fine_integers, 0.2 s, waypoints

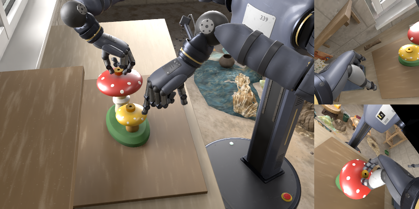R 540 -144 217, 1 1 -100, -90 43 0, 25, tips 15 26 124, 24 67 126, 6 67 125, -10 40 66, -21 40 59. L 541 140 275, 0 0 -100, -98 18 0, 62, tips 15 7 124, 15 -97 126, 6 -43 74, -10 -40 66, -22 -39 60. Base. Camera 859 674 793, -38 -67 -64, -87 50 -1
53972,-14391,21699,-16635,26459,72,2539,1451,2638,12450,2397,6697,12559,585,6656,12501,-978,4000,6579,-2104,3956,5919,54132,13992,27464,20151,-24077,-35,6179,1469,664,12441,1454,-9682,12626,641,-4348,7426,-994,-4020,6579,-2169,-3883,5963,0,0,0

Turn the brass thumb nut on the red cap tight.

54002,-14404,21644,-16597,26495,16,686,1751,5238,11550,2197,5397,12159,585,5556,12101,-978,4000,6279,-2104,3956,5619,54149,14017,27446,20151,-24071,-35,6205,1424,687,12442,1372,-9999,12495,569,-4333,7378,-999,-4021,6579,-2128,-3908,5906,3,1,0
